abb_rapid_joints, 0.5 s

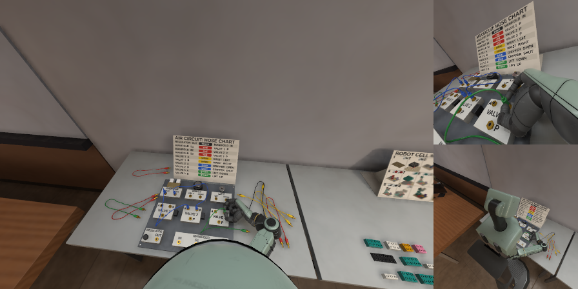R joints 41 -3 90 64 -93 -25, 448 -16 48, -9 84 -54, 99 10 -1, 4, tips 23 40 128, 24 72 131, 8 54 75, -13 51 68. Torso joints 755. Base. Head 3 44. Camera 112 5 889, 72 4 -70, 5 -100 0
MoveAbsJ [40.9,-3.2,90.4,63.9,-93.4,-25.1], vmax, fine, tool0;
g_MoveTo 3.7;
Set_thumb [23.3,40.3,127.6];
Set_index [24.0,72.4,131.1];
Set_middle [8.1,53.8,75.3];
Set_ring [-13.3,51.5,67.9];
Set_torso [754.8];
Set_base [0.0,0.0,0.0];
Set_head [3.0,44.1];

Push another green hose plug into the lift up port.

MoveAbsJ [40.3,0.0,101.8,55.5,-100.4,-13.4], vmax, fine, tool0;
g_MoveTo 10.2;
Set_thumb [22.3,35.5,128.6];
Set_index [23.5,77.7,130.6];
Set_middle [8.1,52.6,88.1];
Set_ring [-13.3,48.5,78.4];
